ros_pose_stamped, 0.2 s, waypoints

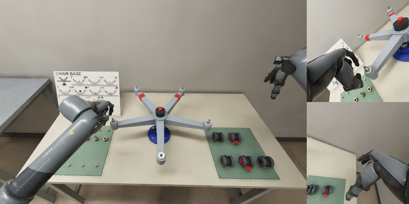R 498 -579 370, 0 -1 -100, 82 -57 0, 96, tips 17 -13 122, 29 106 123, 6 107 125, -18 107 121. L 585 124 221, 9 -3 -100, -95 29 -9, 11, tips 17 -27 108, 26 -66 109, 6 -44 75, -13 -40 67. Base. Head -10 43. Camera 132 -15 717, 72 -13 -68, -17 -98 0
right_pose: {position: {x: 0.4985, y: -0.5789, z: 0.3704}, orientation: {x: 0.887, y: 0.462, z: -0.003, w: 0.003}}
right_gripper: {position: 0.0960}
right_thumb: {thumb_x: 0.0169, thumb_y: -0.0127, thumb_z: 0.1219}
right_index: {index_x: 0.0291, index_y: 0.1060, index_z: 0.1235}
right_middle: {middle_x: 0.0056, middle_y: 0.1070, middle_z: 0.1246}
right_ring: {ring_x: -0.0180, ring_y: 0.1068, ring_z: 0.1211}
left_pose: {position: {x: 0.5847, y: 0.1240, z: 0.2206}, orientation: {x: -0.596, y: 0.802, z: -0.037, w: 0.028}}
left_gripper: {position: 0.0109}
left_thumb: {thumb_x: 0.0169, thumb_y: -0.0271, thumb_z: 0.1075}
left_index: {index_x: 0.0256, index_y: -0.0656, index_z: 0.1093}
left_middle: {middle_x: 0.0056, middle_y: -0.0436, middle_z: 0.0750}
left_ring: {ring_x: -0.0131, ring_y: -0.0400, ring_z: 0.0665}
base: {forward: 0.0000, left: 0.0000, turn_left: 0.000}
head: {pan: -0.175, tilt: 0.751}

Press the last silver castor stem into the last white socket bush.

right_pose: {position: {x: 0.4977, y: -0.5789, z: 0.3710}, orientation: {x: 0.887, y: 0.462, z: -0.003, w: 0.003}}
left_pose: {position: {x: 0.6033, y: 0.1715, z: 0.1706}, orientation: {x: -0.490, y: 0.871, z: -0.022, w: 0.016}}
left_gripper: {position: 0.0120}
left_thumb: {thumb_x: 0.0169, thumb_y: -0.0273, thumb_z: 0.1077}
left_index: {index_x: 0.0259, index_y: -0.0652, index_z: 0.1096}
left_middle: {middle_x: 0.0056, middle_y: -0.0437, middle_z: 0.0744}
left_ring: {ring_x: -0.0131, ring_y: -0.0400, ring_z: 0.0666}
